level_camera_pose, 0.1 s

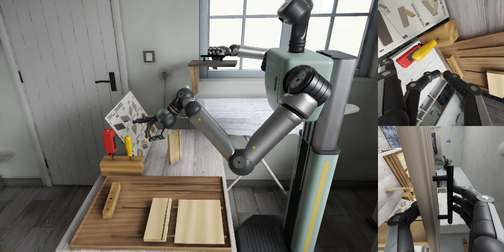R 130 267 1445, -31 1 -95, -2 -100 -1, 47, tips 0 -35 145, 23 30 146, 0 30 146, -23 30 146. L -182 514 1002, -68 72 -15, 66 52 -54, 4, tips 0 13 145, 23 -94 136, 0 -8 147, -23 -90 139. Base. Camera 725, -1 42 91, 100 2 0
R533567611469501405498400499047t500500500i500500500m500500500r500500500 L455629500432572485566552446004t500500500i500500500m500500500r500500500 B500500500

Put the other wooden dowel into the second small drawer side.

R533567611469501405498400499033t500538486i500481495m500481494r500482495 L456628503431572488569559459000t500496498i500499500m500507497r500502501
